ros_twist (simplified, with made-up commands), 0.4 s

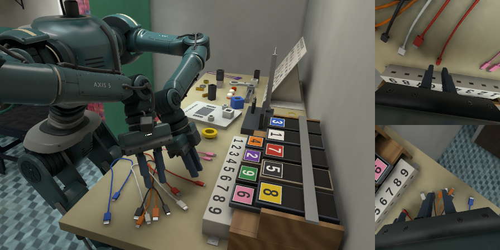R 395 -261 109, 32 -27 -91, -65 -76 0, 24. L 449 -114 49, 42 -3 -91, 9 100 0, 21. Base. Camera 620 -718 503, -28 85 -45, 95 31 1

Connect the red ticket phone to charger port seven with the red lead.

right_twist: {linear: {x: 0.000, y: 0.000, z: 0.000}, angular: {x: 0.00, y: 0.00, z: 0.00}}
right_gripper: {position: 0.024}
left_twist: {linear: {x: 0.006, y: 0.004, z: -0.071}, angular: {x: -0.01, y: -0.03, z: -0.10}}
left_gripper: {position: 0.021}
cmd_vel: {linear: {x: 0.001, y: 0.000}, angular: {z: 0.000}}
